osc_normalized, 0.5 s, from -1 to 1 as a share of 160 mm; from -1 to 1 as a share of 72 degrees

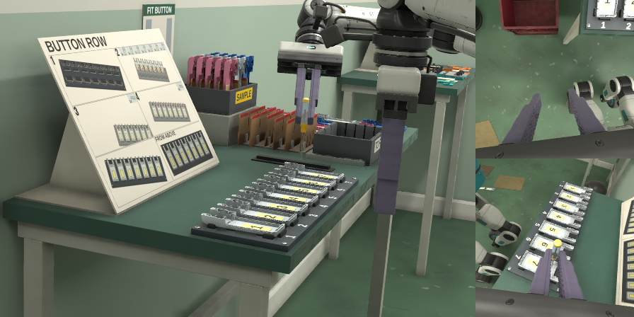R 486 -235 125, -6 70 -71, 100 8 0, 12. L 327 297 122, 0 0 -100, 0 -100 0, 51. Base. Camera 346 1271 379, 17 -96 -22, -98 -19 6

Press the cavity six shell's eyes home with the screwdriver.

[0.085, 0.346, -0.083, 0.000, 0.000, 0.000, 1.00, 0.000, 0.000, 0.000, 0.000, 0.000, 0.000, 0.20, 0.000, 0.000, 0.000]
